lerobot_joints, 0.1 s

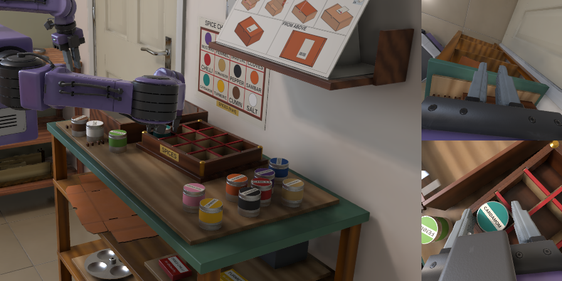R joints 90 57 80 113 -77 -47 5, 521 -95 923, 30 57 -76, 88 -47 0, 63. L joints 155 74 28 113 -56 -95 -26, 479 395 1004, 19 7 -98, 98 8 20, 18. Torso joints 728. Base. Camera -349 -1414 1466, 59 73 -35, 79 -61 5
{"right_j1.pos": 89.9, "right_j2.pos": 57.0, "right_j3.pos": 79.9, "right_j4.pos": 113.4, "right_j5.pos": -76.6, "right_j6.pos": -47.5, "right_j7.pos": 4.7, "right_grip.pos": 67, "left_j1.pos": 155.4, "left_j2.pos": 73.6, "left_j3.pos": 28.2, "left_j4.pos": 112.7, "left_j5.pos": -56.1, "left_j6.pos": -94.6, "left_j7.pos": -25.6, "left_grip.pos": 19, "t1.pos": 728.2, "forward.pos": 0.0, "left.pos": 0.0, "turn_left.pos": 0.0}

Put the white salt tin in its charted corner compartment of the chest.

{"right_j1.pos": 90.1, "right_j2.pos": 57.0, "right_j3.pos": 80.0, "right_j4.pos": 113.5, "right_j5.pos": -76.4, "right_j6.pos": -47.7, "right_j7.pos": 4.7, "right_grip.pos": 67, "left_j1.pos": 155.4, "left_j2.pos": 73.6, "left_j3.pos": 28.2, "left_j4.pos": 112.7, "left_j5.pos": -56.1, "left_j6.pos": -94.6, "left_j7.pos": -25.6, "left_grip.pos": 19, "t1.pos": 728.2, "forward.pos": 0.0, "left.pos": 0.0, "turn_left.pos": 0.0}
